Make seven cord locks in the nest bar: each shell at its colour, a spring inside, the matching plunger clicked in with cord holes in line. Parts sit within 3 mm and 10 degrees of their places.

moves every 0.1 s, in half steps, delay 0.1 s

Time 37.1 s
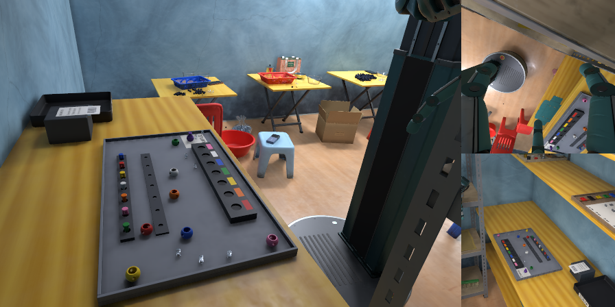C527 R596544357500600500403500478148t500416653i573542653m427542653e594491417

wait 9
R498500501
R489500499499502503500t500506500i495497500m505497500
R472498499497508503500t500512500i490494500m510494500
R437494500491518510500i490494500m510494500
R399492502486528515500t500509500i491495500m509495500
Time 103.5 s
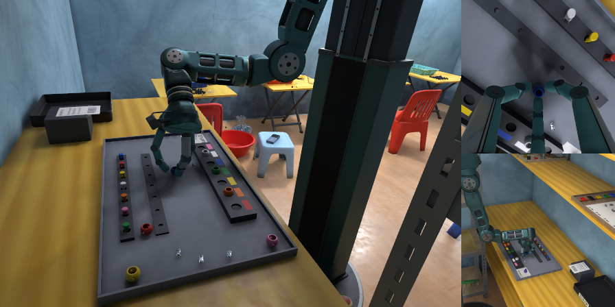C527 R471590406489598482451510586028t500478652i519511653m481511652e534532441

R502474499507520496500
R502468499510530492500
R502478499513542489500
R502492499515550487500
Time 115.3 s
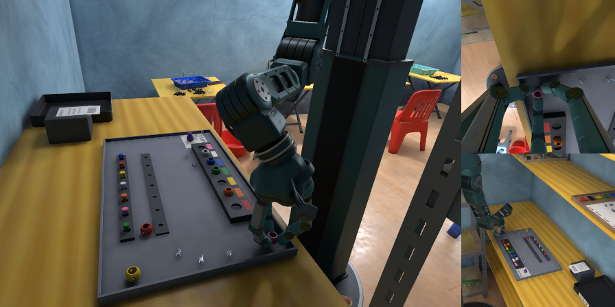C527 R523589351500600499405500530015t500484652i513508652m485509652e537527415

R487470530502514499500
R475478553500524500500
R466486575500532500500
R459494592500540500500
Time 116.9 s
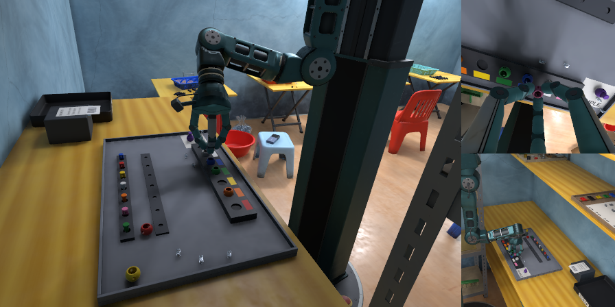C527 R488583426500600499495501600015t500484652i513508652m485509652e552534444

R474512553503524501500
R485512530503514501500
R492508513503506501500
R496504506
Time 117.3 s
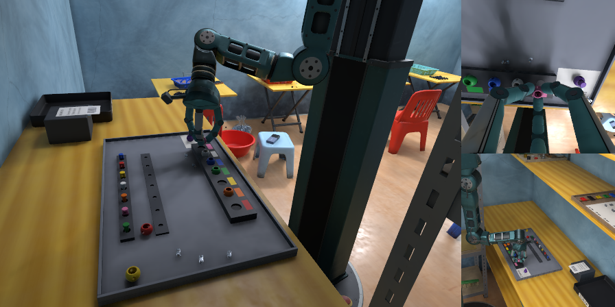C527 R484585436500600500510500599015t500484652i513508652m485509652e550534444

hold
R500500500500500500500
hold
Rm515490491
Rm515490491
Rm515490491
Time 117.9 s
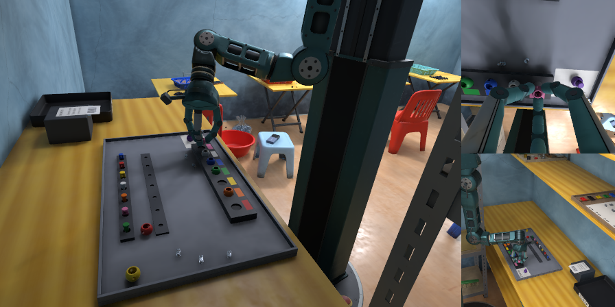C527 R484585437500600500510500599015t500484652i513508652m485509652e550534444

Rm515490491
Rm515490491
Rm515490491
Rm515490491
Rm515490491
R500502500m515490491
R498510501m515490491
R500514500m515490491
R500512500m515489492
R500508500t500509496i489493494m511492494
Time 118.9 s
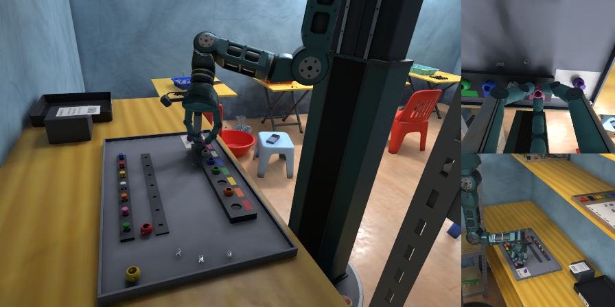C527 R483587437500600500510500599015t500484652i513508652m485509652e550534444

Rt500503498i496498498m504497498
Rt500499500i501500500m499500500
Rt500499500m499501500
Rt500498500i501501500m498501500
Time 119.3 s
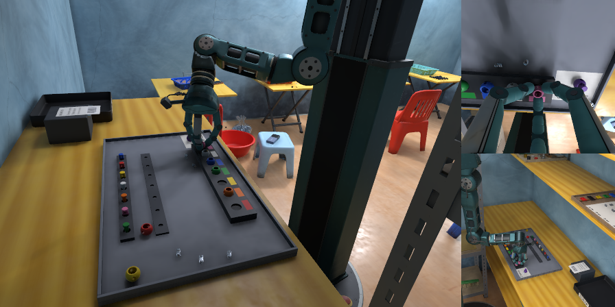C527 R483588437500600500510500599018t500483652i514508653m484509652e550534444

Rt500498500i502501500
Rm498501500
Rt500499500i503502500
Rt500499500m499500500
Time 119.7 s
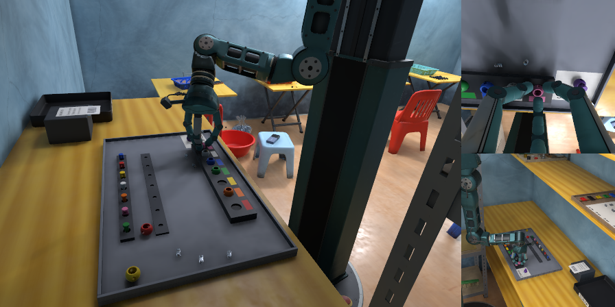C527 R483588437500600500510500599022t500481652i516509653m482510652e550534444

Rt500499500
Rt500499500
Rt500499500
hold
Rt500498500i501501500m499501500
R500492500
R499482498
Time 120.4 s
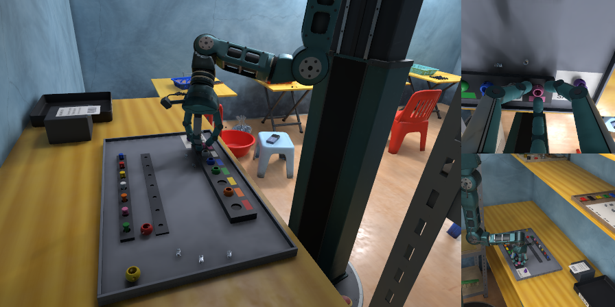C527 R483587437500600500510500599027t500478652i519511653m481511652e550534444

R498476488500502500500
R495474472500504500500
R491482442500506500500
R486492414500510500500
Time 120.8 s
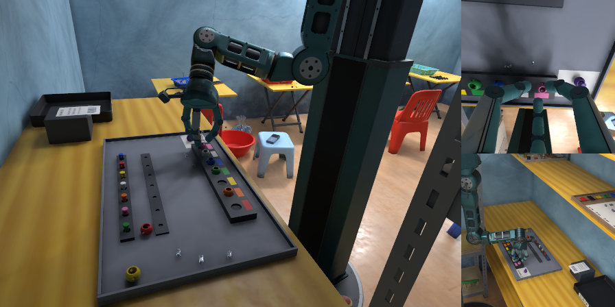C527 R482583430500600500513500599028t500478652i519511653m481511652e550534444

R485500391500512500500
R482500377498514501500
R482500371498514501500
R480500372498514501500
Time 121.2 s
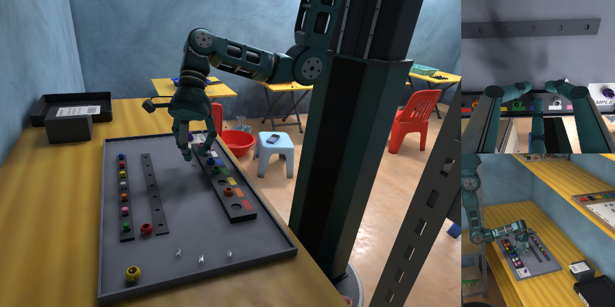C527 R479582405500600501523499597028t500477652i519511653m481511652e545533442

R481500374498514501500
R480500372498516501500
R482500371498516501500
R482500371498514501500
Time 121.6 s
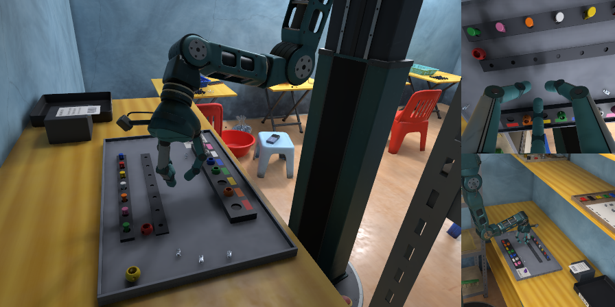C527 R475582378500600501533499594028t500477652i519511653m481511652e534531431

R480500372498514501500
R480500372499514503500
R481500374499514503500
R481500375498514501500
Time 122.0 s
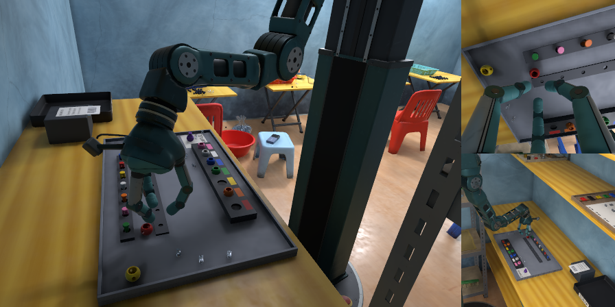C527 R471583350500600501543499590028t500477652i519511653m481511652e524523414

R483500392498514501500
R484498415498510501500
R491498448500506500500
R494498475
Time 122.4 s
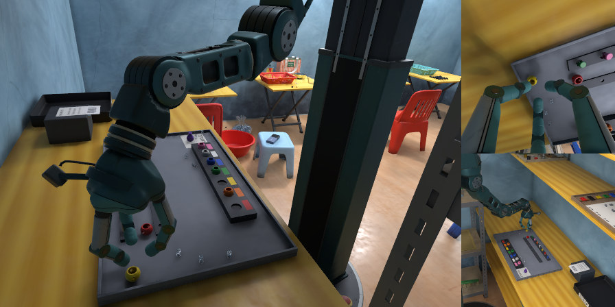C527 R468582331500600501549499587028t500477652i519511653m481511652e516510397

R497500492498502501500
hold
hold
R500500500
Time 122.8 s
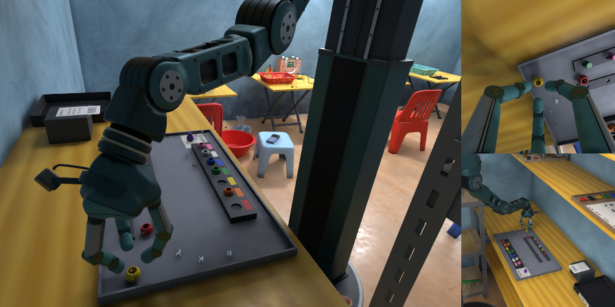C527 R468582330500600500550500586028t500477652i519511653m481511652e516510396

R500502500
R500508500e500508500
R500514500e500516500
R500514500e500518500
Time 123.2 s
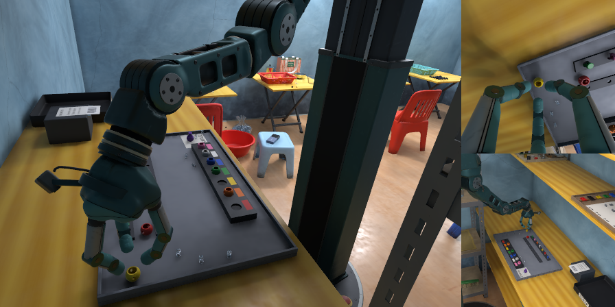C527 R468584330500600500550500586028t500477652i519511653m481511652e516511396

R500508500
hold
hold
hold
R498504501i499499500m501500500
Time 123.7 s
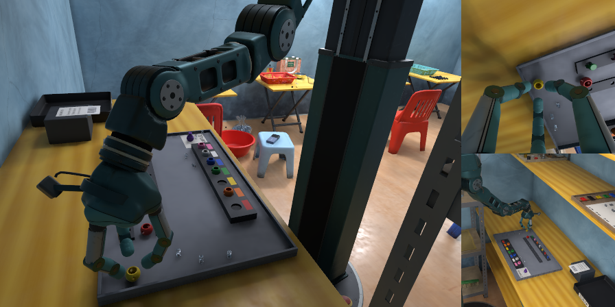C527 R468585330500600500550500586028t500477652i519511653m481511652e516512396

R498510501t500504499i494497498m505497498
R498520501t500501500i499500500m501499500
R498526501t500504499i495497498m505497498
R500522500t500500501i500500501m500500501
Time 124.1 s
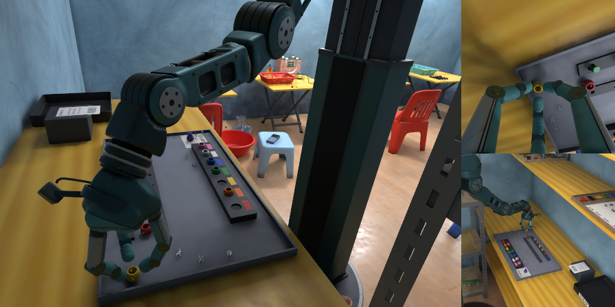C527 R468589330500600500550500587022t500480652i516509652m483510652e515511395

R500514500t500503501i497498501m503498501
R500506500t500503501
R500502500t500505500i496498500m504498500
Rt500502499i498499499m502499499
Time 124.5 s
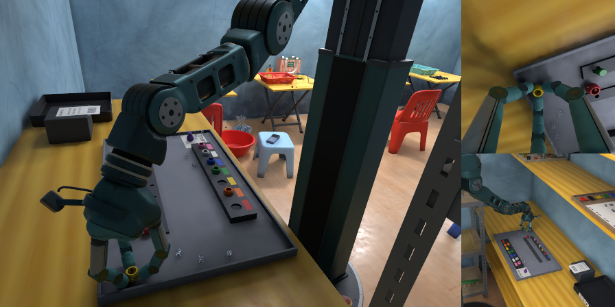C527 R468591330500600500550500586018t500483653i515508653m485509653e514509394

Rt500506497i492495496m508496496
Rt500510495i486492492m514492492
Rt500513493i483490489m517490490
R500500500i484491490
R500490500t500512494m516491491e499488498
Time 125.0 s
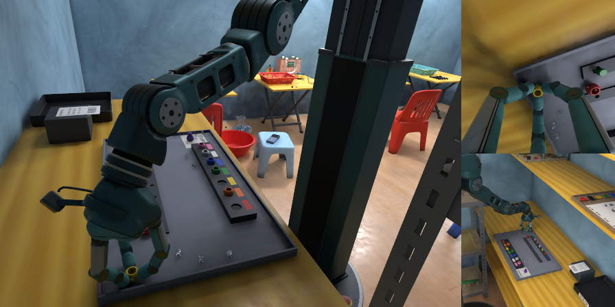C527 R468591330500600500550500586015t500484652i513507652m486508652e514509394

R500474500e500472500
R500458500e503462501
R501450502e503462503
R500448500e503462503
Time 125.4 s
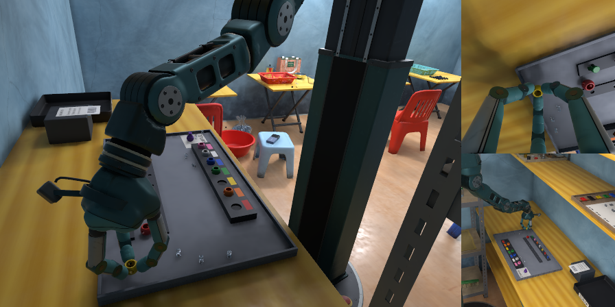C527 R468584330500600500550500586015t500484652i513507652m486508652e514503395

R500454500e501460502
R500468500e496452495
R500486500e496466493
hold
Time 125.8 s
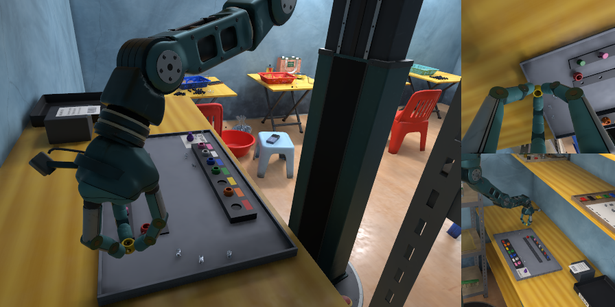C527 R468576330500600500550500586015t500484652i513507652m486508652e514494394

hold
hold
hold
R501498504500498500500
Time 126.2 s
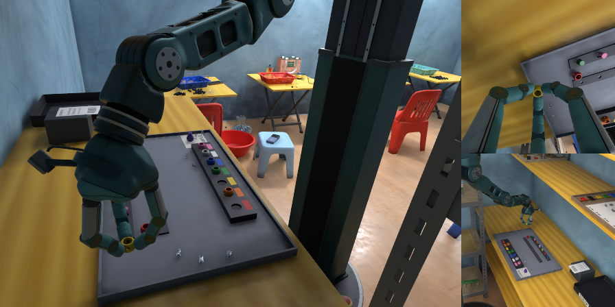C527 R468576330500600500550500586015t500484652i513507652m486508652e514494394

R505500509500494500500
R510500524500484500500
R520500540500472500500
R531500561500458500500
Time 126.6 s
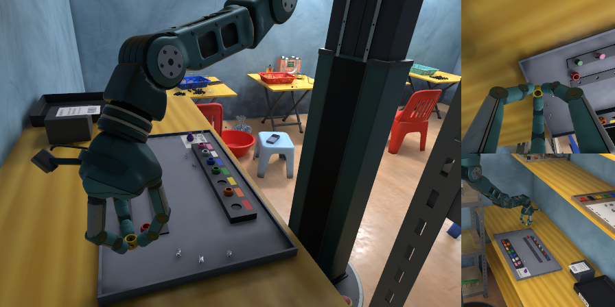C527 R469576334500600500543500591015t500484652i513507652m486508652e517501401

R539500580500446500500
R546500594500434500500
R551500601500428500500
R552500605501426497500
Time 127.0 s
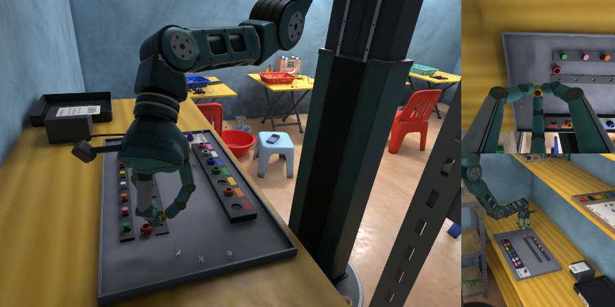C527 R478576351499600500501500600015t500484652i513507652m486508652e526513418

R552500605501426497500
R552502603501426497500
R552508603502428499500i485492491m516490490
R548518598502432499500
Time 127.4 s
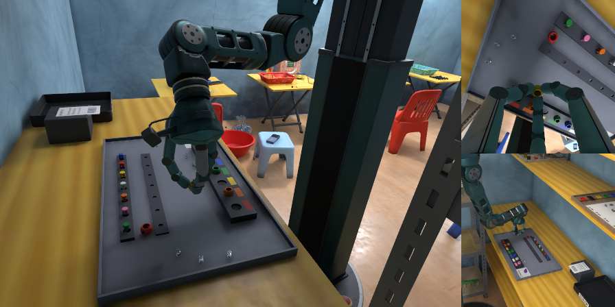C527 R489576373499600499449500586015t500484652i513507652m486508652e534519431

R543528589503438497500
R534536571503450497500
R524536551504464499500
R515528531502480499500
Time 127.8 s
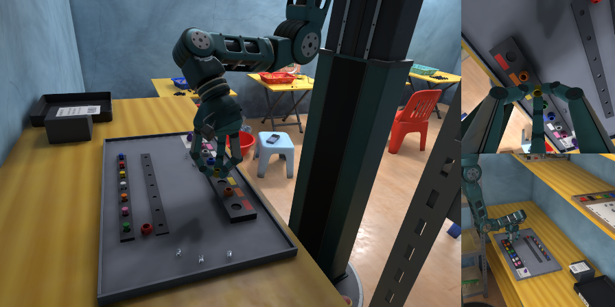C527 R498582391500600499418501558015t500484652i513507652m486508652e540520436

R507516515502492499500
hold
hold
R498500501
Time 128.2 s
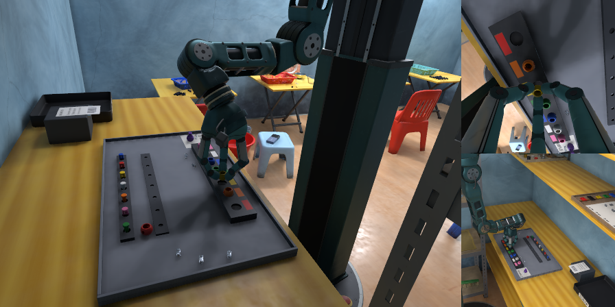C527 R499585394500600500415500552015t500484652i513507652m486508652e541520437

hold
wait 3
R500502500500498500500
R500504500
R500508500500500500500
